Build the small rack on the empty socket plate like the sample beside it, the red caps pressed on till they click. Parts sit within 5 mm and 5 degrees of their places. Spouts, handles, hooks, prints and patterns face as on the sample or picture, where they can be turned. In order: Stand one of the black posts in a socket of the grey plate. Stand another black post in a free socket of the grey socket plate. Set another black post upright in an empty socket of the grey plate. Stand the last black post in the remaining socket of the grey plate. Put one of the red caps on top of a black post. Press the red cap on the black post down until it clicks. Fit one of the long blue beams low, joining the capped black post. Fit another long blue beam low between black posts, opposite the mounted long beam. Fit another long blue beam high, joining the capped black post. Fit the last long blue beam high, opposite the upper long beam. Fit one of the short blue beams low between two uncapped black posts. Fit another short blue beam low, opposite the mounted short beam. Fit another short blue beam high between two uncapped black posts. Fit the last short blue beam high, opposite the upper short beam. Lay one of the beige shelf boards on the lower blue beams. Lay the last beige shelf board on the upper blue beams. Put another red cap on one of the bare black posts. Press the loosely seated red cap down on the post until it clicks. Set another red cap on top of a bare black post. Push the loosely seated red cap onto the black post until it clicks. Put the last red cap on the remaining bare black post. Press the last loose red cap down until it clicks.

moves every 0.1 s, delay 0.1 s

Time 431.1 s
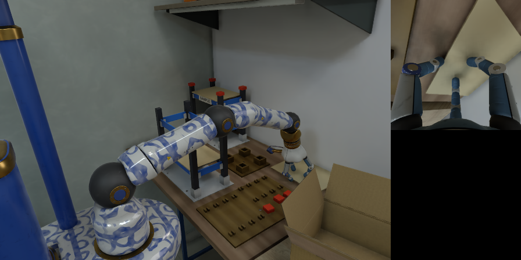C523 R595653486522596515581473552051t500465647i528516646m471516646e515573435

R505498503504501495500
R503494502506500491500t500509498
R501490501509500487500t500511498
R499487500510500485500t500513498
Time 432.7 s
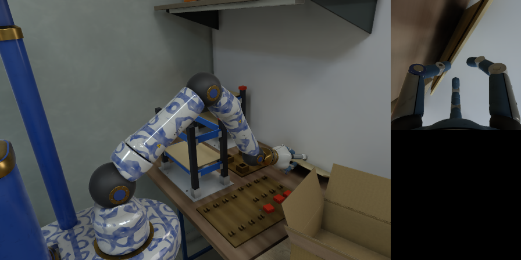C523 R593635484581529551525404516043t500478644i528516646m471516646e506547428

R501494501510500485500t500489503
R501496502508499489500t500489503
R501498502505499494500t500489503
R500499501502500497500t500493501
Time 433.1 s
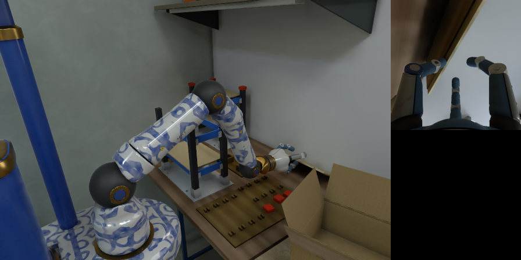C523 R594633485583514553512401507050t500466647i528516646m471516646e509553430

hold
hold
hold
R503502501498500504500t500501500
R506504503495500508500t500502499
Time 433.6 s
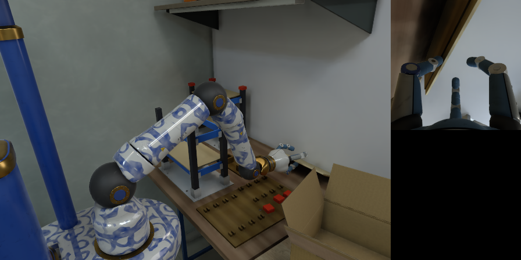C523 R593633485584514553512401507053t500463648i528516646m471516646e509553430

R508506505492500511500t500503499
R509507506490500514500t500503499
R508506505491500513500t500502500
R507505504494500510500
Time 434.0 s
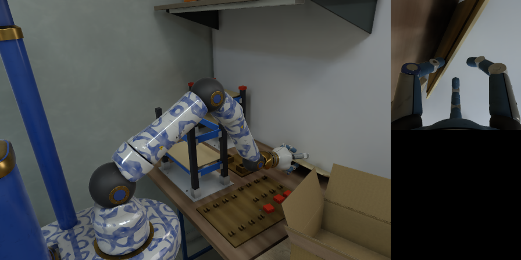C523 R596636487579534550529406518050t500467646i528516646m471516646e507549429

R503503502496500506500
hold
hold
Rt500500501i498499500m502499500
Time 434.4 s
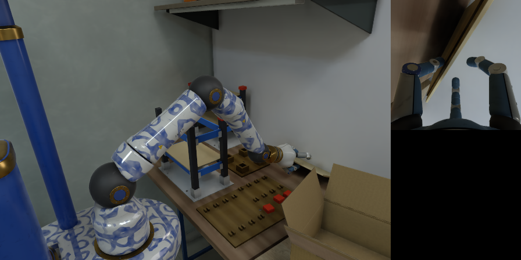C523 R598637487577542549536409523050t500466647i528516646m471516646e507548429

Rt500499500i496498500m504498500
Rt500500499m504498500
Rt500501499i496498500m504498500
Rt500501500i496498500m504498500
Rt500499500i496498500m504498500
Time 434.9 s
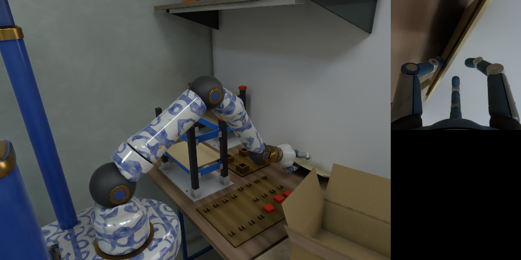C523 R598637487577542549536409523044t500465646i524514646m476514646e507548429

Ri496498500m504498500
Ri496498500m504498500
Ri496498500m504498500
Ri496497500m504498500
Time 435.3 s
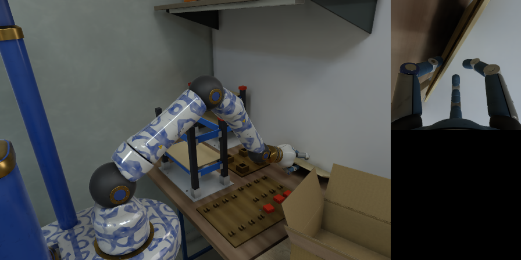C523 R598637487577542549536409523039t500463647i519512646m480511646e507548429

Rt500501500i496497500m504498500
Rt500501500i496497500m504498500
Rt500501500i496498500m504497500
Rt500501500i496498500m504497500
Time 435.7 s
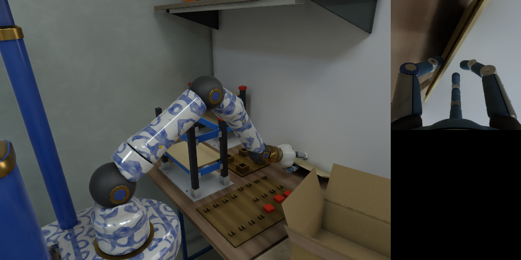C523 R598637487577542549536409522031t500463647i514508647m485509647e507548429

Rt500501500i496498500m504497500
Ri496497500m505498500
Ri496497500m505498500
Ri496497500m505497500
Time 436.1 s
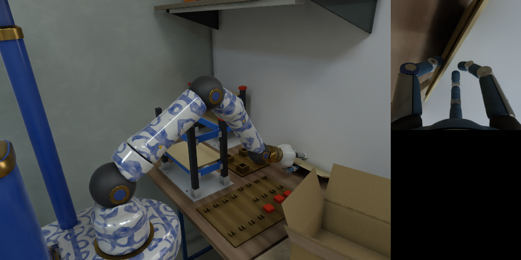C523 R598637487577542549536409522024t500463647i510506647m490506647e507548429

Ri495498500m505497500
Ri495498500m505497500
Rt500508498i491495494m509495494
Rt500519494i480489484m520489484
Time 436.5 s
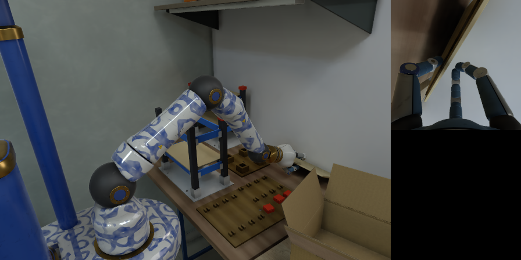C523 R598637487577542549536409522018t500463647i507503648m494503648e507548429

Rt500528489i470484472m530484472
Rt500524489i469486471m531486471
Rt500520490i467487471m533487471
hold
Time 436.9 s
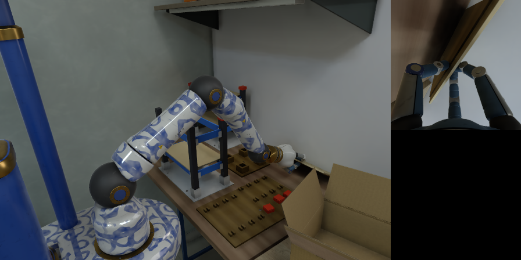C523 R598637487577542549535409522007t500477643i505497644m495497644e507548429

hold
Rt500520490
Ri467487471m533487470
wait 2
R499498499503500497500
R497495498506500492500
R495492497510500485500
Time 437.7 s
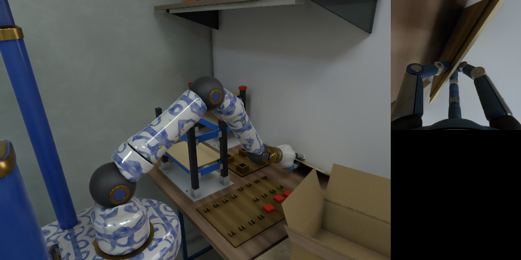C523 R597636487579536550531407519007t500477643i505497644m495497644e507549429

R493489496513500479500t500520490m534486470
R490487493515500477500i466486469
R486486489515500478500m534485469
R481485484513500481500m534485468
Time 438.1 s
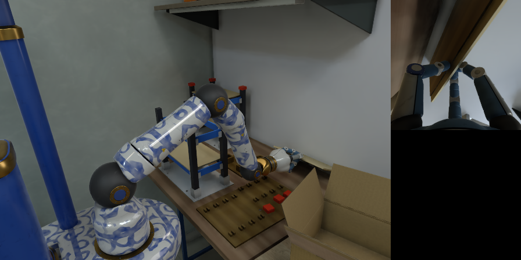C523 R593630484584501554501400501005t500479642i505498645m495498646e511557431

R477486481511500484500t500519491
R480489483508500488500t500516493i467486470m534486469
R487493489505500492500t500518491i466487469m535487468
R495496495503500495500
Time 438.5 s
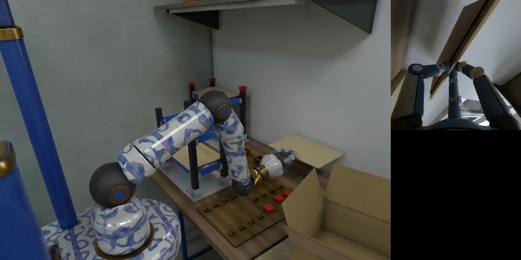C523 R585625478583481553484402490006t500481642i505496645m495496645e512560431

hold
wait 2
R499499500
hold
hold
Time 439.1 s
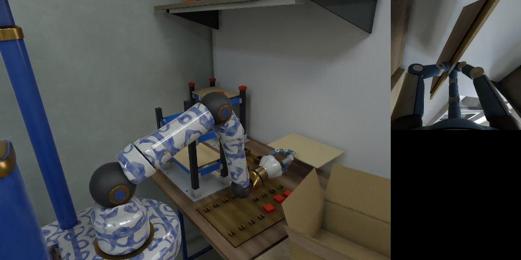C523 R585625478583479552482402489005t500481642i505496645m495496645e513561431

hold
B498500500
B491500500
B482500500
B472500500
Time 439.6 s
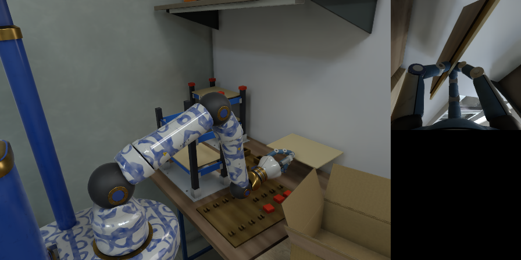C523 R581625475583479552482402489005t500481642i505496645m495496645e510561429

B463500500
B455500500
B448500500
B442500500
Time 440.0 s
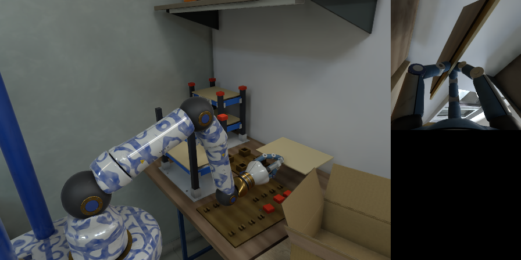C523 R566625466583479552482402489005t500481642i505496645m495496645e494561420

B436500500
B432500500
B430500500
B430500500
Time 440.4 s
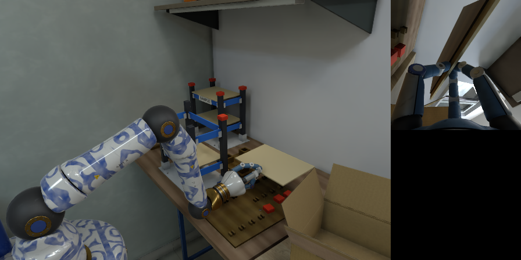C523 R542625451583479552482402489005t500481642i505496645m495496645e470561405

B429500500
B431500500
B434500500
R501500500 B439500500
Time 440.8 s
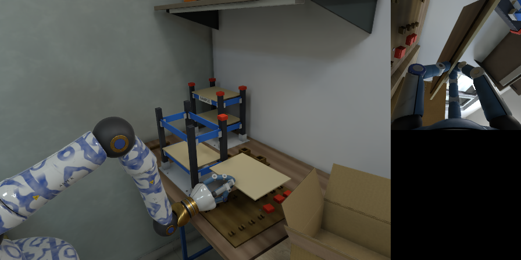C523 R518625435583479552482402489005t500481642i505496645m495496645e446561389

B444500500
B450500500
B458500500
B467500500
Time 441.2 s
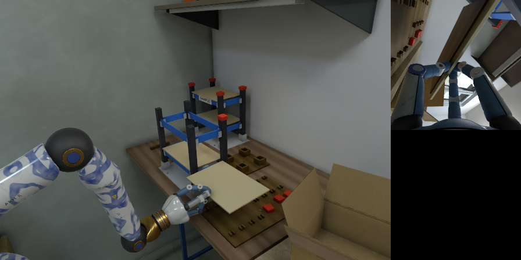C523 R498625423583479552482402489005t500481642i505496645m495496645e427561377

B476500500
B486500500
hold
hold
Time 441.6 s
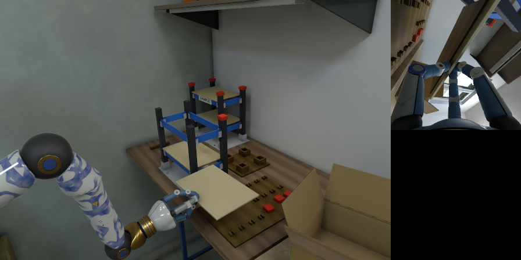C523 R493625420583479552482402489005t500481642i505496645m495496645e422561374

hold
hold
R495496497
R490493493501500500500
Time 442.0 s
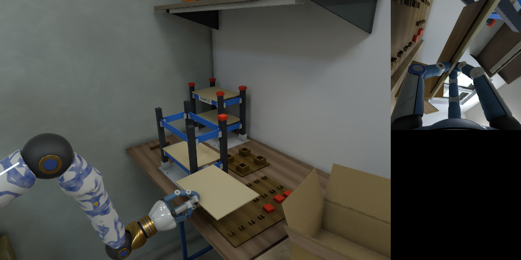C523 R493624419583479552483402489005t500481642i505496645m495496645e421560374

R481487488502500501500
R473481483503500502500
R463474483504501502500
R456469487505501502500
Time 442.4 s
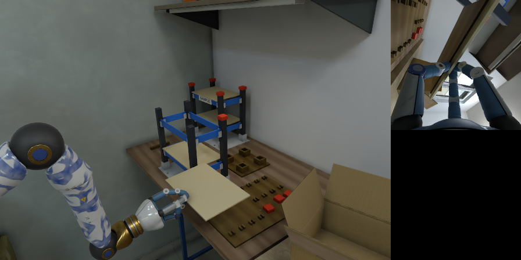C523 R479616413584480551486402485005t500481642i505496645m495496645e418551371

R454466501506500502500i465487469
R457466515506500502500
R462468531505501503500
R466470541505501502500
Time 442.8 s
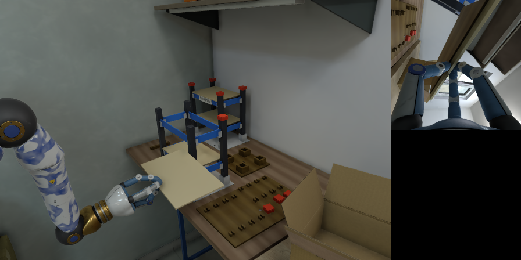C523 R462602421585481549491403478005t500481642i504496645m495496645e406537371

R467471547505500502500i465487468
R469473549504500502500
R469473548504500502500
R469473548504500502500
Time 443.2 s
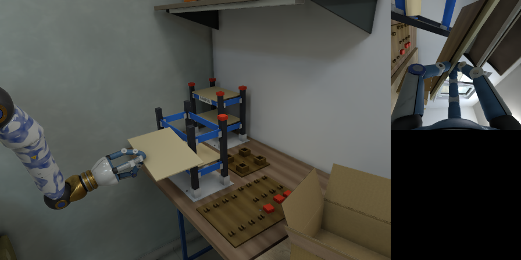C523 R451592439586481548494404473005t500480642i504496645m495496645e395531375

R469472548504500503500m536486468
R470473546504500503500
R474477540504500502500m536486467
R479481533503500501500
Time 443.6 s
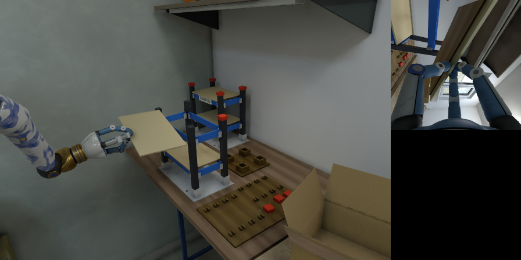C523 R438581461587482546498406467005t500480642i505496645m495496646e388530380

R485487523502500501500
R490491514
R496495506501499500500
hold
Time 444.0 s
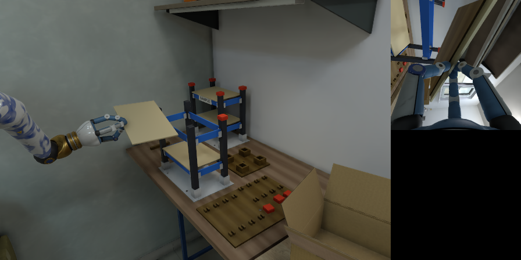C523 R434578466587482546499406466005t500480642i505496645m495496646e385531382

hold
hold
hold
R505501502500497500500
R510502505500495501500
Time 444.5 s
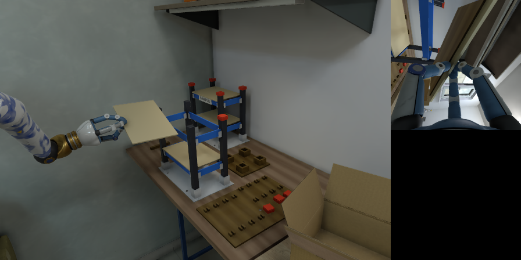C523 R435578467586483547500406466005t500480642i505496646m495496646e386530381

R516502509500496501500
R521502513501498500500
R526503517501499498500e515515507
R531504520501499498500e517519510
